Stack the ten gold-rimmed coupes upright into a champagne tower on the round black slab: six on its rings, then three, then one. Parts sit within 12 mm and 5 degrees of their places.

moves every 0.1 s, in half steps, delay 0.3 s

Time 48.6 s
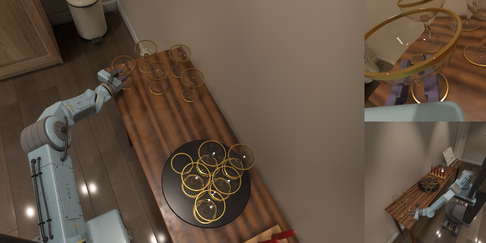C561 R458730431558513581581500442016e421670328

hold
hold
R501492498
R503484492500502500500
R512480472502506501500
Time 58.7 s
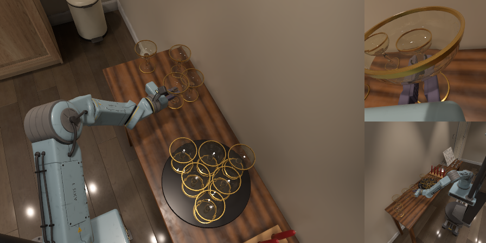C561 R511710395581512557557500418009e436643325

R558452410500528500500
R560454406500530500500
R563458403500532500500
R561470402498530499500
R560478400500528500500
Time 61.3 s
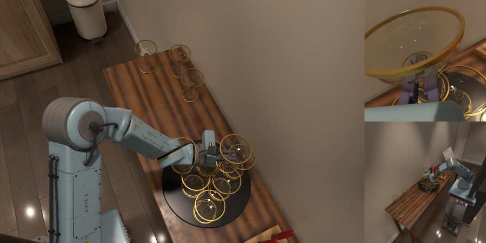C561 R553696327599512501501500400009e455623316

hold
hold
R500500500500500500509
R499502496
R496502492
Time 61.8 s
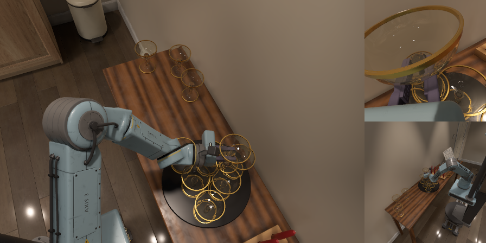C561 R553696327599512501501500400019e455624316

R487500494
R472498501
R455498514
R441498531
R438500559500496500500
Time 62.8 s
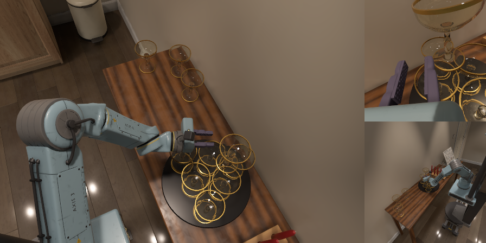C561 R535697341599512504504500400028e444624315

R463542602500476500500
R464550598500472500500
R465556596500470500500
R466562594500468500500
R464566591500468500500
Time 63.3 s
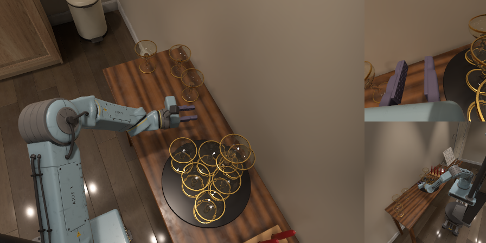C561 R524705370597512523523500403028e438634321

R466568586500468500500
R470564581500472500500
R473558571500474500500
R484542554500480500500
R493524533500488500500
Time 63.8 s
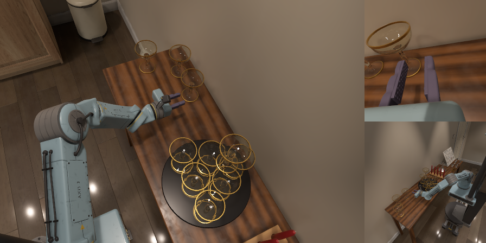C561 R515723394586512549549500413028e437651328

R499508515
R501502504
R502500501
hold
R506500502
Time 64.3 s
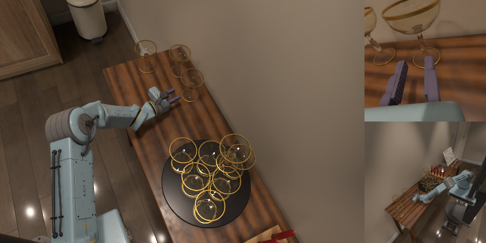C561 R511730405580512559559500419028e439662332

R527500520
R553500537
R565500545
R559498543
R541500533
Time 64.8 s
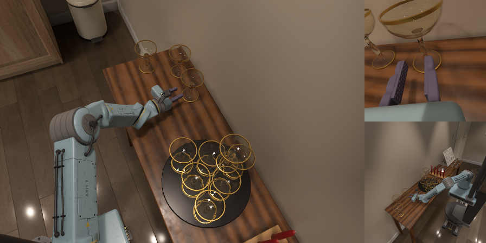C561 R515730408580512559559500419028e441663332

R520500522
R505500510
hold
hold
R500498500500500500472
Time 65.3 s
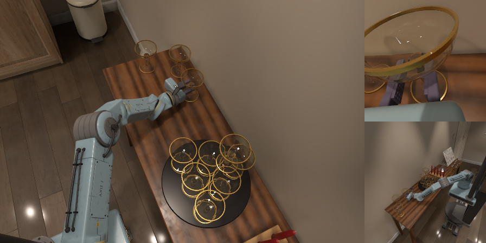C561 R527731417580512558559500419028e453670335

hold
R499500502
hold
hold
hold
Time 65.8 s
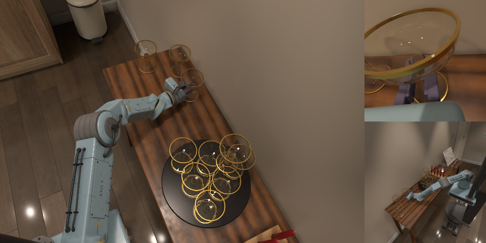C561 R527730417580512559559500419010e453670335

hold
hold
R501492498
R500482494
R503468478502506501500
R506458458500512500500
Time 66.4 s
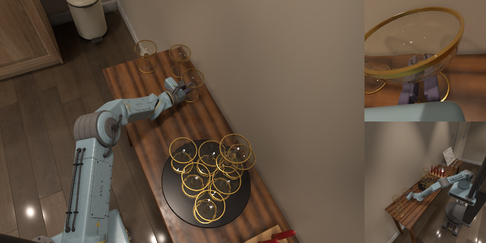C561 R527730417580512559559500419009e453670335

R507444437500516500500
R508434422500522500500
R508434414500524500500
R508436410500524500500
R506438409500526500500
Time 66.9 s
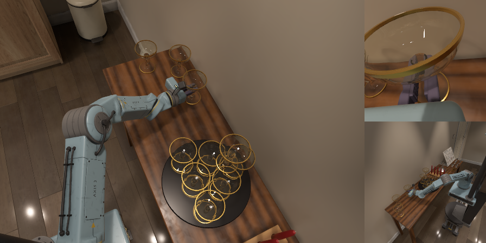C561 R528719406585512551552500414009e450659332

R504440408500526500500
R499444404500526500500
R496448401500526500500
R494452401500526500500
R493456398500526500500
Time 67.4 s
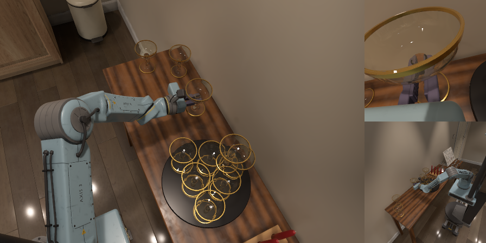C561 R529702382594512531531500405009e443639324

R491460396500524500500
R490466393498524499500
R489474390498524499500
R491482391500524500500
R498488389500522500500
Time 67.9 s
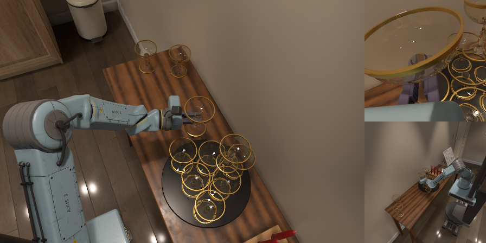C561 R527690354599513509510500400009e438623313

R504498389500520500500
R517508394500518500500
R532516401501518498500e518504510
R547524419500514500500e528516524
R550526439500510500500e537520528
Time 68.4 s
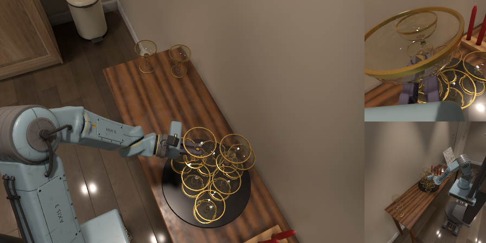C561 R526687324599513490490500400009e437613304

R543520462500508500500
R528512480
R513504492
hold
hold
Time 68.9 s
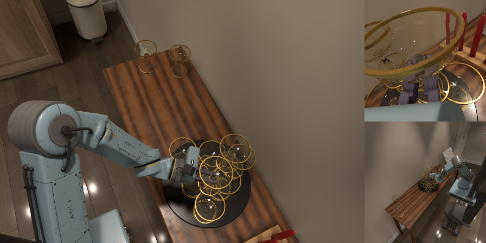C561 R537692307597512480480500402009e445616309

R498500499
hold
R500504500
R502508501
R502512501
R500512500
R498510499
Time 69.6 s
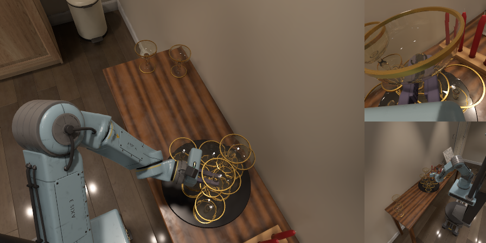C561 R538693307597512480480500402009e446617310

R500506500
R500504500
hold
R500500500
hold
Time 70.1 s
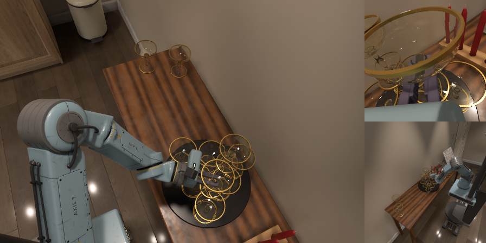C561 R538696307597512480480500402009e447619312

hold
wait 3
R500500500500500500510
hold
hold
hold
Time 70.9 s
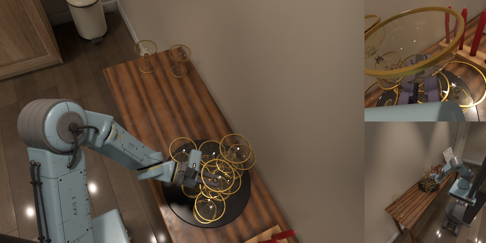C561 R538696307597512480480500402009e447619312

R500500500500500500509
R499502497
R498502493
R491502497
R480500502
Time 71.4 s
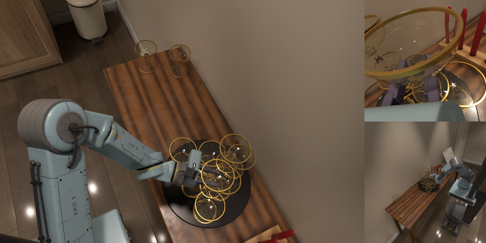C561 R538696307597512480480500402028e447619312

R473500510500498500500
R473502518500496500500
R468506538500490500500
R462510561500484500500
R456514580500478500500
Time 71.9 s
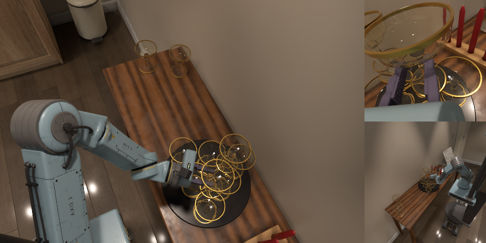C561 R534696307597512481481500402028e444619311

R452516591500474500500
R449518599500474500500
R449520599500476500500
R450520597500476500500
R449520599500474500500
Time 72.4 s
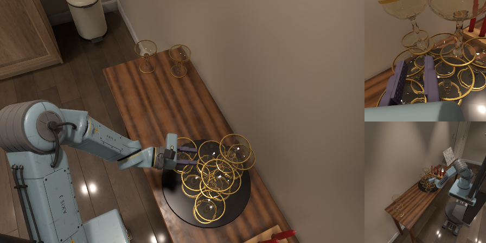C561 R522700327599512499499500400028e436621311

R452522598500476500500
R450524597500476500500
R449524599500474500500
R449526599500474500500
R452528598500474500500
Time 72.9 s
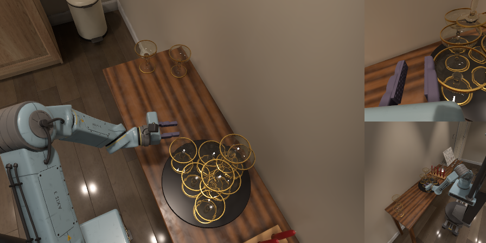C561 R509706354597512521522500402028e428628314

R451528600500472500500
R454528598500470500500
R453530600500468500500
R454532598500466500500
R456532599500466500500
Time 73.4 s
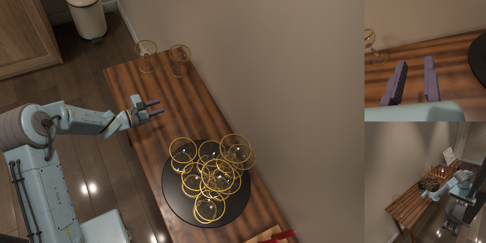C561 R495713381589512545545500411028e423639319

R456530599502464501500
R455530601502462501500
R457532600500462500500
R461530596500462500500
R464528587500462500500
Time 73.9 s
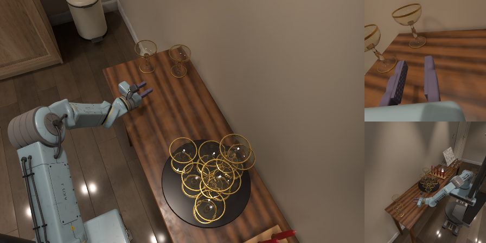C561 R482722409570512570571500429028e424651324

R469524578500466500500
R480518559500476500500
R489510538500484500500
R496504518
R500500506500496500500
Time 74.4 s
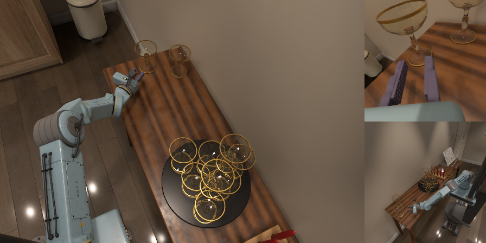C561 R472729433545512589589500455028e431665330

hold
hold
R515502530
R528502560
R535504571
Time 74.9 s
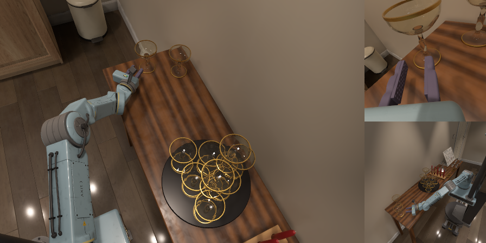C561 R471730436540512591592500460028e434668332

R529500565
R519498549
R510498531
R501498515
hold
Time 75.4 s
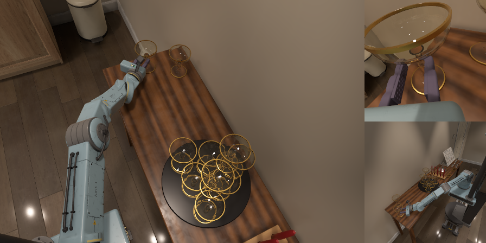C561 R478731451540512591591500460028e445681335

R499500502
R500500500500500500472
hold
R499500502
hold
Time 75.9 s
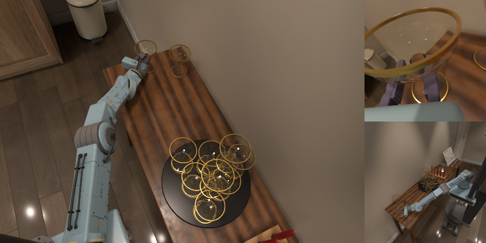C561 R478730454540512591592500460028e449687335

hold
hold
hold
hold
R501494498
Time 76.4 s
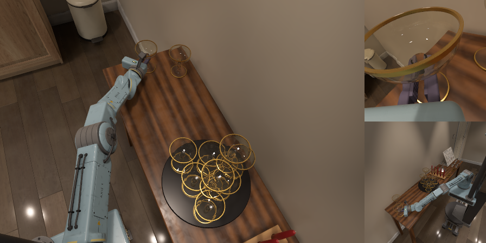C561 R478730454540512591592500460009e449688335

R504486493500502500500
R514474477500510500500
R524468460500518500500
R536462438500524500500
R546456421500530500500
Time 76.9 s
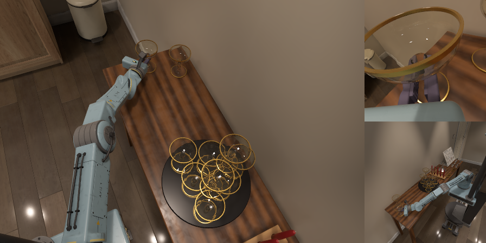C561 R479729453541512590591500458009e448686335

R548454411500534500500
R547454406500536500500
R548456404500536500500
R546456404500534500500
R544456403500532500500
